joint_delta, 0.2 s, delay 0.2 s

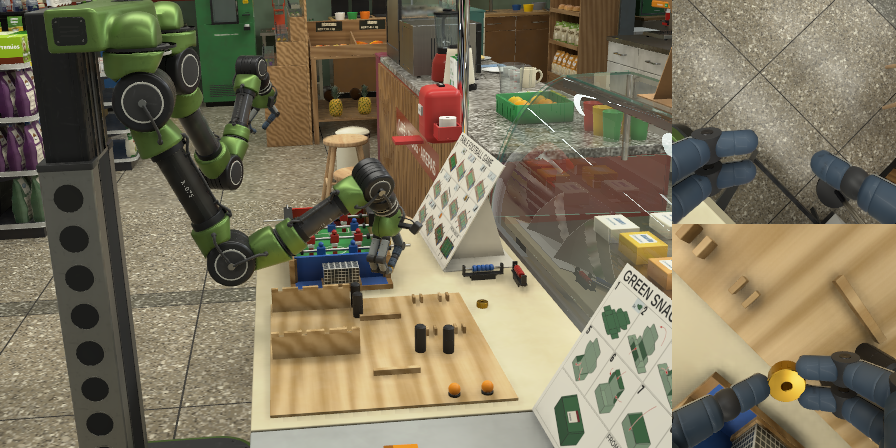R joints -4 17 105 27 -96 138, 570 -147 880, -3 -6 -100, -58 -81 6, 17, tips 0 -17 129, 12 16 130, -12 16 130. L joints 64 28 118 1 -102 150, 278 714 1048, -22 26 -94, 76 65 0, 35, tips 0 27 129, 12 -26 130, -12 -26 130. Torso joints 567. Base. Camera 340 -1879 1559, 6 95 -31, 100 -8 -4

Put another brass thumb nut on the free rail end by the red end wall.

R343490551467492581485t500505498i500495498m500495498 L500500501500500500499t500500500i500500500m500500500 B500500500
